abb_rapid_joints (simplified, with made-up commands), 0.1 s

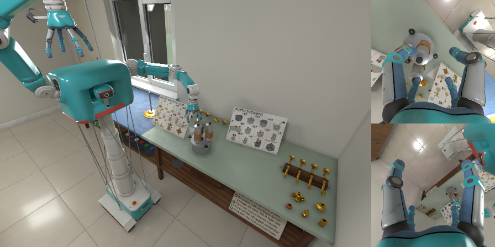R joints 151 55 -109 67 144 -115 -48, 365 -209 847, 0 0 -100, 0 100 0, 126, tips 0 -73 123, 72 0 123, 0 72 123, -72 0 123. L joints 65 59 -68 79 -95 82 -62, 529 359 333, 1 1 -100, -8 -100 -1, 84, tips 0 49 123, 48 0 123, 0 -49 123, -49 0 123. Torso joints 658. Base. Camera 1111 -496 970, -50 67 -55, 80 60 0
T_ROB_R: MoveAbsJ [150.8,54.8,-108.9,67.3,144.3,-115.1,-47.6], v10, fine, tool0;
T_ROB_R: g_MoveTo 126.1;
T_ROB_R: Set_thumb [0.0,-72.6,123.2];
T_ROB_R: Set_index [72.4,0.0,123.3];
T_ROB_R: Set_middle [0.0,72.4,123.3];
T_ROB_R: Set_ring [-72.4,0.0,123.3];
T_ROB_L: MoveAbsJ [64.9,58.7,-67.6,78.6,-95.2,81.6,-62.4], v10, fine, tool0;
T_ROB_L: g_MoveTo 83.8;
T_ROB_L: Set_thumb [0.0,48.5,123.3];
T_ROB_L: Set_index [48.5,0.0,123.4];
T_ROB_L: Set_middle [0.0,-48.6,123.1];
T_ROB_L: Set_ring [-48.8,0.0,123.5];
Set_torso [657.9];
Set_base [0.0,0.0,0.0];

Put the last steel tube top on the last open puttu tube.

T_ROB_R: Set_thumb [0.0,-72.5,123.2];
T_ROB_R: Set_index [72.3,0.0,123.3];
T_ROB_R: Set_middle [0.0,72.3,123.3];
T_ROB_R: Set_ring [-72.3,0.0,123.3];
T_ROB_L: MoveAbsJ [65.3,58.6,-68.4,84.4,-95.7,81.6,-78.8], v300, fine, tool0;
T_ROB_L: g_MoveTo 83.9;
T_ROB_L: Set_thumb [0.0,48.2,123.5];
T_ROB_L: Set_index [49.2,0.0,122.9];
T_ROB_L: Set_middle [0.0,-48.5,122.8];
T_ROB_L: Set_ring [-49.2,0.0,123.5];
